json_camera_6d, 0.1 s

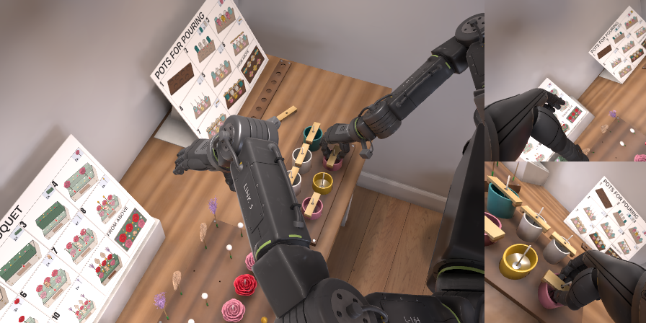R 244 -18 1413, 3 58 81, -90 -33 27, 14, tips 12 25 104, 20 51 105, 5 51 105, -9 35 48, -18 35 43. L -57 23 955, 4 59 80, 83 43 -36, 81, tips 13 10 103, 18 -89 104, 3 -90 105, -11 -90 102, -24 -88 86. Base. Camera 1993, -4 -59 -81
{"right": {"position": [0.244, -0.018, 1.413], "rotation": [-0.427, 0.741, -0.518, -0.904, -0.330, 0.273], "gripper": 0.014, "thumb": [0.012, 0.025, 0.104], "index": [0.020, 0.051, 0.105], "middle": [0.005, 0.051, 0.105], "ring": [-0.009, 0.035, 0.048], "little": [-0.018, 0.035, 0.043]}, "left": {"position": [-0.057, 0.023, 0.955], "rotation": [0.556, -0.681, 0.475, 0.830, 0.429, -0.357], "gripper": 0.081, "thumb": [0.013, 0.010, 0.103], "index": [0.018, -0.089, 0.104], "middle": [0.003, -0.090, 0.105], "ring": [-0.011, -0.090, 0.102], "little": [-0.024, -0.088, 0.086]}, "base": [0.000, 0.000, 0.000]}

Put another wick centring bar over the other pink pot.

{"right": {"position": [0.243, -0.017, 1.414], "rotation": [-0.427, 0.741, -0.518, -0.904, -0.330, 0.273], "gripper": 0.000, "thumb": [0.013, 0.033, 0.102], "index": [0.019, 0.047, 0.104], "middle": [0.005, 0.048, 0.104], "ring": [-0.009, 0.035, 0.047], "little": [-0.018, 0.034, 0.043]}, "left": {"position": [-0.057, 0.023, 0.954], "rotation": [0.556, -0.681, 0.476, 0.830, 0.429, -0.356], "gripper": 0.081, "thumb": [0.013, 0.010, 0.103], "index": [0.018, -0.089, 0.104], "middle": [0.003, -0.090, 0.105], "ring": [-0.011, -0.090, 0.102], "little": [-0.024, -0.088, 0.086]}, "base": [0.000, 0.000, 0.000]}
